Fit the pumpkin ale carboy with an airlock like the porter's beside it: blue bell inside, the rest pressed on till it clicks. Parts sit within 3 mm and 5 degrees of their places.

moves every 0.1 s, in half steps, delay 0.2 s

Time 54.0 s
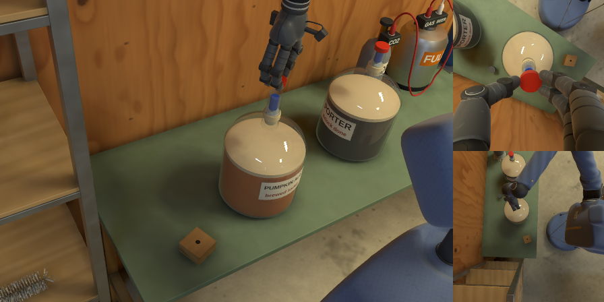C545 R551681498499600498444497417031t500474676i515528678m485528678e660581474

R500522496
R499518497
R499512497
R498508496
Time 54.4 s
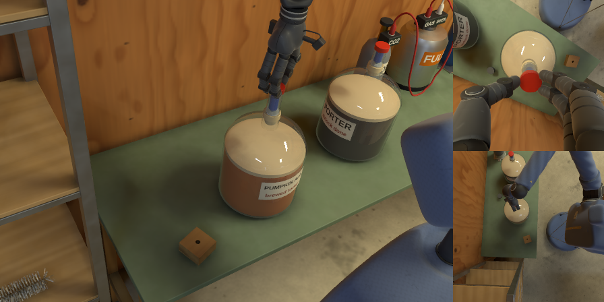C545 R552688498499600498444497418031t500474676i515528678m485528678e660584478

R499508497
R499508497
Re500500500
hold
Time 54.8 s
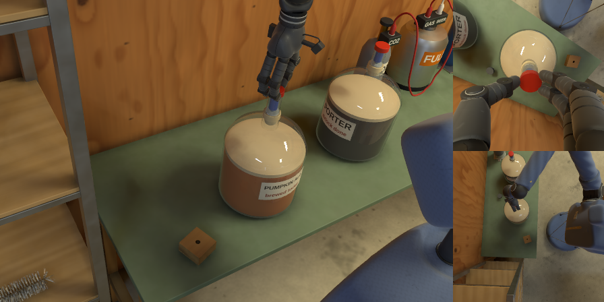C545 R552690498499600498444497417031t500474676i515528678m485528678e660585479

hold
hold
R498506499t500530486i500475491m500475491
R499514497t500532485i500474490m500473490
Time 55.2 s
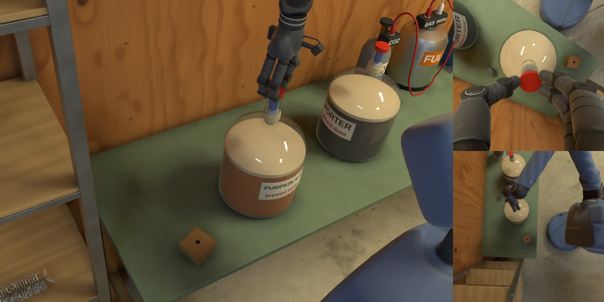C545 R552690498499600498444497417031t500474676i515528678m485528678e660584478

R499518497i500473490
R498522499
R498526499
R498528499
